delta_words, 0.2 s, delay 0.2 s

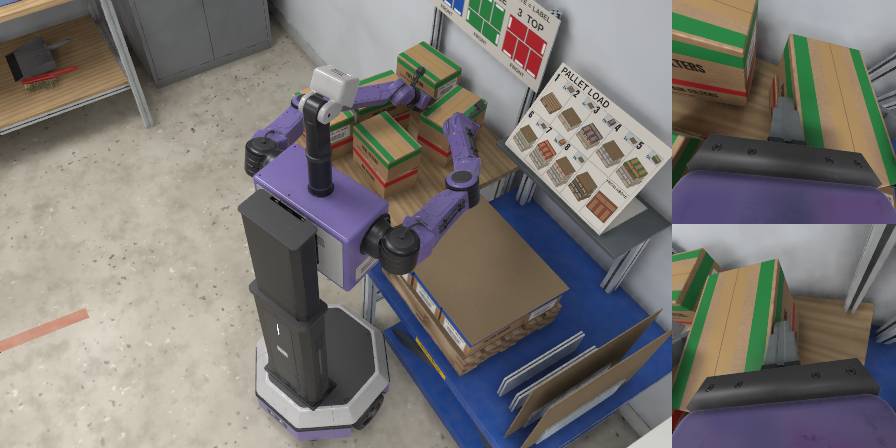R 445 1533 1578, 38 60 71, 82 14 -56, 0. L 332 1534 1687, 70 60 39, 57 -14 -81, 0. Base. Camera 1705, -1 80 60, 100 2 0

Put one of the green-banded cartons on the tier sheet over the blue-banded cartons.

R left 7 up 17 near 8 ccw 1 L right 3 up 16 near 17 tipnear 1 cw 1 open 1 B500500500
